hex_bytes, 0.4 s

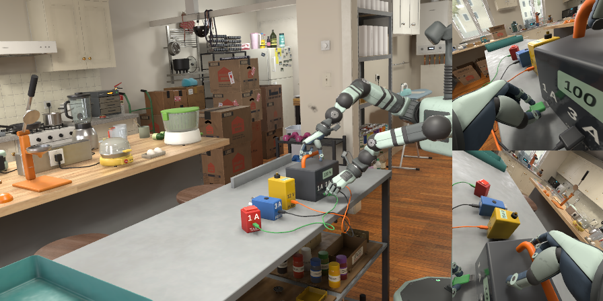R 318 411 1727, -5 98 -20, -100 -3 8, 44, tips 13 1 105, 12 79 105, 6 35 61, -9 34 55. L 371 537 1650, -42 82 39, 70 2 71, 6, tips 14 -26 104, 16 -49 106, 5 -38 53, -8 -36 47. Base. Camera 573, -1 20 98, 100 7 0

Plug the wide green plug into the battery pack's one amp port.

8008008008008008007E68008008008077F08008008008008008008007FF7F4814800800800FFF811804805800800800800800800800800800800800800
